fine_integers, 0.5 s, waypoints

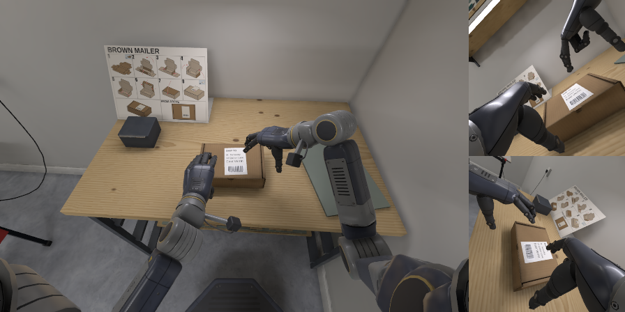R 474 -87 992, 4 11 -99, 61 79 11, 96, tips 15 -12 123, 24 105 124, 7 106 125, -10 41 66, -21 39 59. L 428 68 961, 58 -7 -81, -81 6 -58, 96, tips 15 12 123, 21 -105 124, 4 -106 125, -13 -107 122, -27 -102 103. Base. Head 0 52. Camera 107 -1 1473, 62 0 -79, 0 -100 0
47397,-8683,99154,10116,29634,1849,9600,1517,-1215,12304,2411,10505,12446,669,10644,12518,-960,4059,6611,-2117,3881,5934,42788,6813,96075,-18050,19647,-6512,9600,1500,1198,12294,2091,-10526,12411,414,-10575,12530,-1274,-10651,12199,-2743,-10209,10345,0,0,0,-5,9063

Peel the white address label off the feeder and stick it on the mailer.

47893,-16004,102587,13642,27989,3422,9595,1510,-1213,12322,2404,10584,12458,674,10652,12481,-963,4065,6625,-2101,3915,5924,45378,14131,99384,-18491,21504,-5549,9600,1507,1206,12293,2086,-10556,12400,419,-10590,12511,-1270,-10683,12190,-2767,-10448,10283,17,4,0,-11,9059
